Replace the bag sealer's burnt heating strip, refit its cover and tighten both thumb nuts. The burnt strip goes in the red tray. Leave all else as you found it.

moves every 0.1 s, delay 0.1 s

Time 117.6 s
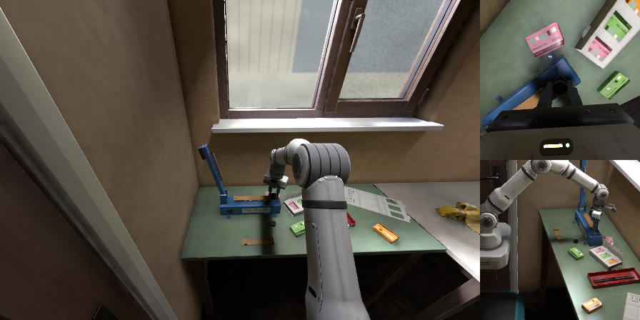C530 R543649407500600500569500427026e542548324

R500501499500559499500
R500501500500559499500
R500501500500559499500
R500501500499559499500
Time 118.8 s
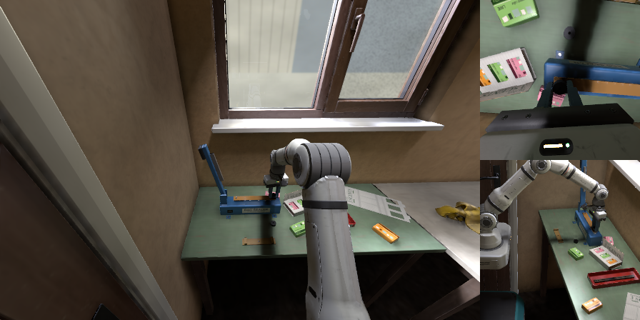C530 R543649407500600501400500510026e542547324

R500501500499559499500
R500501500499558499500
R501501500499558500500
R501501500499558500500
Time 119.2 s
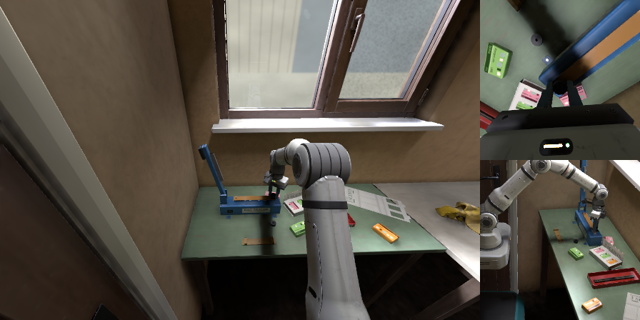C530 R543649407500600501431499572026e542547324

R501501500499559500500
R501501500499558500500
R501501500499558500500
R501501500499558500500
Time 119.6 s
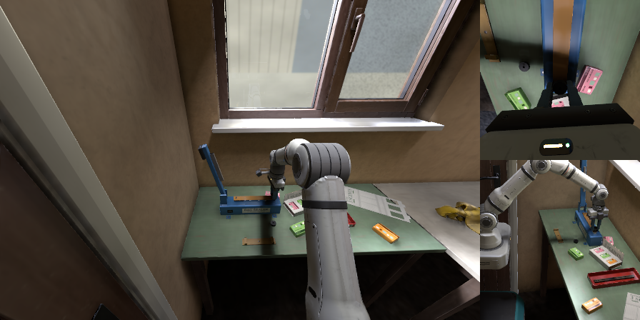C530 R543650407500600501514499599026e542548324

R501501500499559500500
R501501499499558500500
R501501499499557500500
R501501499499550500500
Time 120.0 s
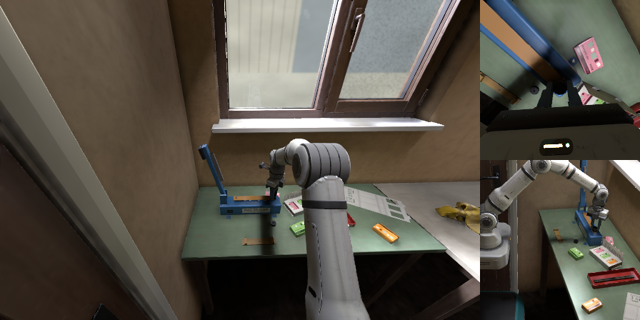C530 R543650407500600500575499566026e542548324

R501501499499541500500
R500501499499524500500
R500501499499510500500
hold
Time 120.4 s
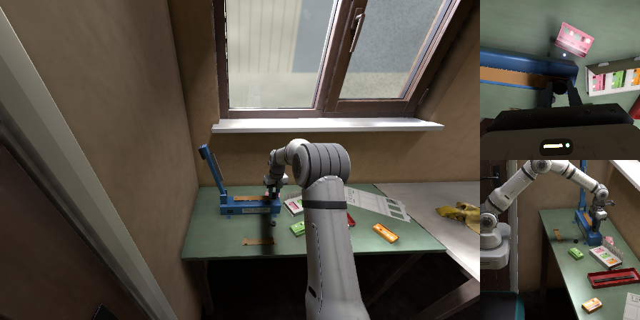C530 R543650407500600500597500524026e542548324

hold
R500501499499499500510
R500501499499499500509
hold
hold
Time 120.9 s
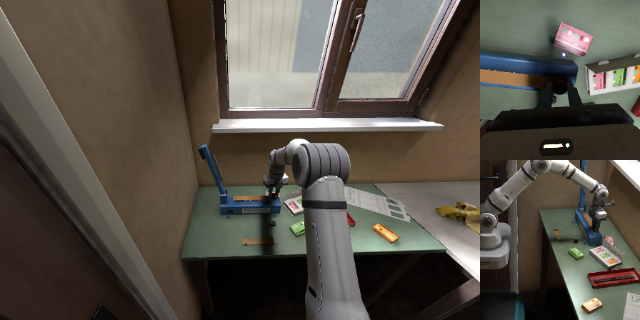C530 R543650407500600500597500524034e542548324

R500499500500498500500
R500499500500486500500
R500499500500471500500
R500499500500456500500
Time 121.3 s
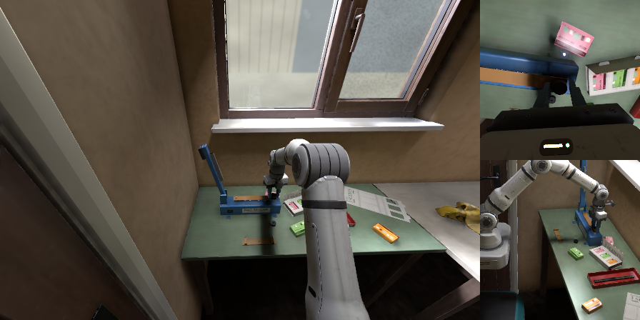C530 R543650407500600500591500542035e542548324

R500499500500447501500
R500499500500443501500
R501499500500442501500
R500499500500442500500
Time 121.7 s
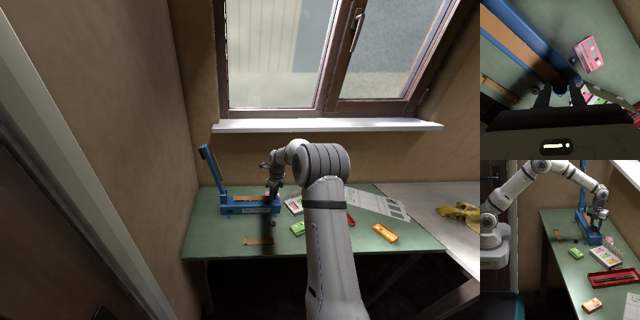C530 R543650407500600500546500589035e542548324

R500499500500442500500
R500500500500442500500
R500500500499441501500
R500500499499441501500
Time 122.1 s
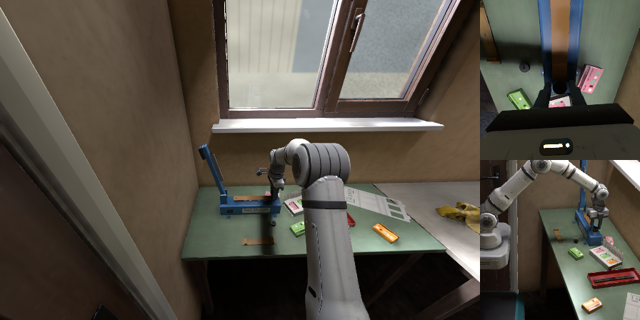C530 R543649407500600500458500591035e542548324

R500500500500442501500
R500499500500442500500
R500499500500442500500
R500500500500442500500
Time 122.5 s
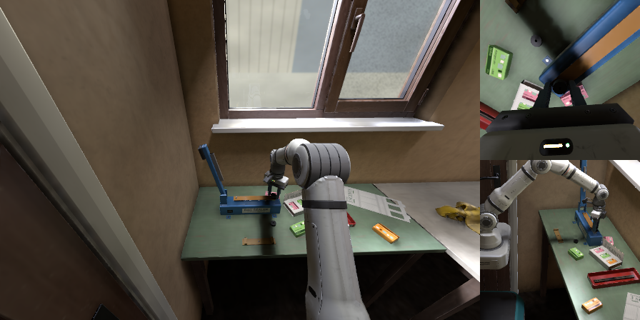C530 R543649407500600500409501542035e542548324

R500500499500442501500
R500500499500442501500
R500500500500442501500
R500500500500442500500
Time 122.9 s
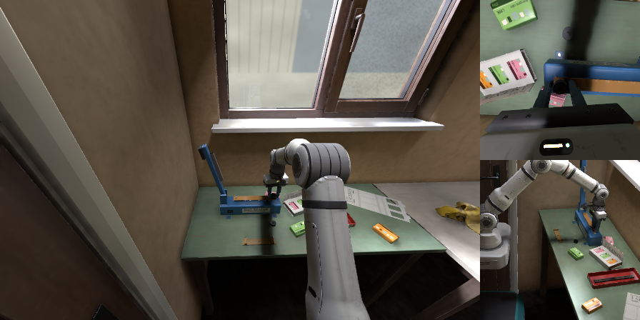C530 R543649407500600500411500454035e542548324

R500499500500442500500
R500499500500442500500
R500500500500442500500
R500500500500442500500
